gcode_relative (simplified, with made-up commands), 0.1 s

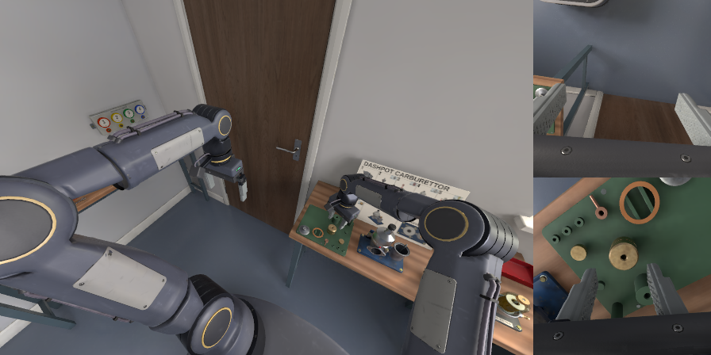R 564 -39 89, 0 0 -100, 53 85 0, 49. L 331 315 338, 0 0 -100, 0 100 0, 110. Base. Camera 47 38 741, 66 32 -68, 44 -90 0

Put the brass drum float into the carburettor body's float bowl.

T1 G91 G1 X-0.5 Y0.3 Z-9.3 A0.3 B-0.1 C-0.4 S49.2
